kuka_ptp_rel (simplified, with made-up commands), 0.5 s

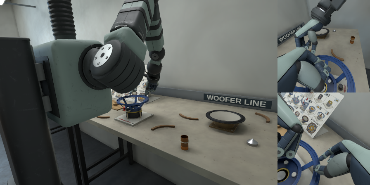R joints 143 -11 17 115 -17 13 12, 474 47 137, -12 40 -91, 95 31 1, 6, tips 13 26 105, 13 53 106, 5 37 62, -8 34 55. L joints 122 53 47 117 18 -32 -47, 392 95 153, -52 -40 -75, -65 76 5, 0, tips 18 -37 68, 15 -40 105, 5 -37 62, -9 -34 56. Torso joints 742. Base. Camera -172 -507 351, 70 67 -23, 68 -73 -7

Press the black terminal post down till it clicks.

R: GRIP(5.8)
L: PTP_REL {A1 1.22, A2 -4.87, A3 -1.60, A4 -3.06, A5 -1.41, A6 -8.47, A7 -15.57}
